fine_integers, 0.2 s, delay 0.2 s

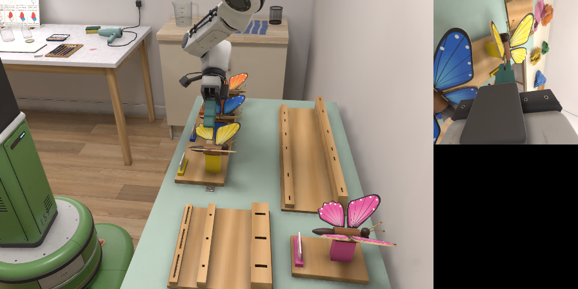R 585 -61 131, -8 -76 -64, -8 -64 77, 2. Base. Camera 630 -910 638, -2 83 -56, 100 2 -2
58499,-6101,13122,22647,-1375,-526,169,0,0,0

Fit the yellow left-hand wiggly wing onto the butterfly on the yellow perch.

58355,-6935,12476,22647,-1377,-521,0,2,-1,1
